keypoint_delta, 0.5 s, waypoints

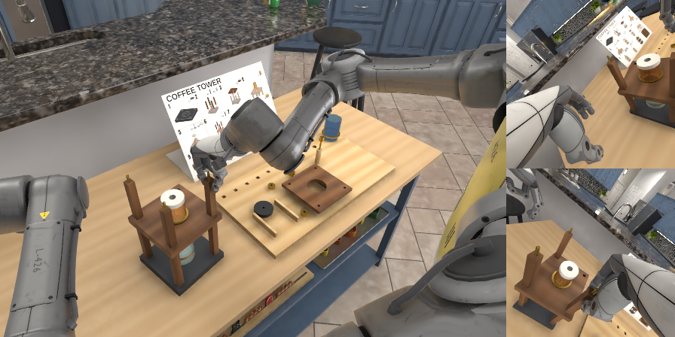R -84 557 597, -2 100 1, -75 -2 66, 7, tips 16 34 134, 17 67 136, 7 49 68, -11 47 60. L -347 574 450, 0 100 0, 28 0 -96, 60, tips 12 -13 134, 26 -89 135, 7 -89 135, -11 -44 71. Base. Camera 836, 2 65 76, 100 -2 0

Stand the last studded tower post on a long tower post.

R503454504507500493492499506t499493500i499507500m500499505r500498507 L500500500502500495499500504t500501500i500499500m500500500r500500500 B500500500
